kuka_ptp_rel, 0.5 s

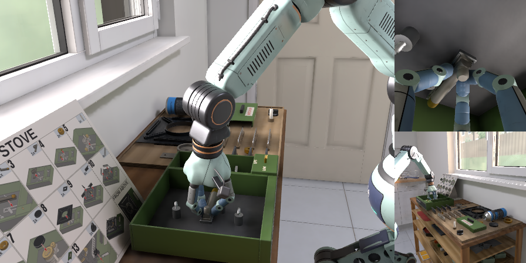R joints -38 35 89 -21 51 49, 432 302 35, 7 -15 -99, 100 5 7, 9, tips 0 -19 146, 5 8 144, -6 8 145. Torso joints 167. Base. Camera 267 1000 497, 23 -90 -37, -97 -24 -3

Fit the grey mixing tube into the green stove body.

PTP_REL {A1 -0.05, A2 -0.03, A3 0.04, A4 -0.01, A5 0.01, A6 0.05}
GRIP(0.0)
SET_thumb({thumb_x 0.0, thumb_y -23.6, thumb_z 12.3})
SET_index({index_x 17.2, index_y 15.4, index_z 15.9})
SET_middle({middle_x -19.4, middle_y 15.5, middle_z 17.7})
